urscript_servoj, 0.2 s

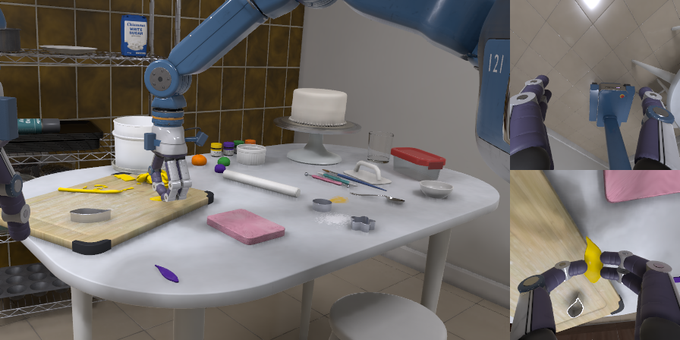R joints 114 17 64 -8 -49 -141, 638 -365 807, -1 2 -100, -64 77 2, 16, tips 0 -19 130, 12 14 131, -12 14 130. L joints 128 0 66 0 -60 90, 659 225 941, 0 0 -100, 0 -100 0, 126, tips 0 75 145, 12 -74 147, -12 -74 147. Torso joints 680. Camera 413 597 1131, 6 -97 -25, -100 -7 6
servoj([1.9820, 0.2975, 1.1118, -0.1313, -0.8543, -2.4570]) # right
rq_move(223) # right
set_thumb([0.000, -0.019, 0.130]) # right
set_index([0.012, 0.014, 0.131]) # right
set_middle([-0.012, 0.014, 0.130]) # right
servoj([2.2265, 0.0001, 1.1587, 0.0011, -1.0510, 1.5689]) # left
rq_move(0) # left
set_thumb([0.000, 0.075, 0.145]) # left
set_index([0.012, -0.074, 0.147]) # left
set_middle([-0.012, -0.074, 0.147]) # left
set_torso([0.680])

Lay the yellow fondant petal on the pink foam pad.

servoj([2.0726, 0.3435, 1.2878, -0.2083, -0.7689, -2.1288]) # right
rq_move(225) # right
set_thumb([0.000, -0.019, 0.129]) # right
set_index([0.012, 0.014, 0.130]) # right
servoj([2.2273, -0.0001, 1.1597, 0.0012, -1.0500, 1.5691]) # left
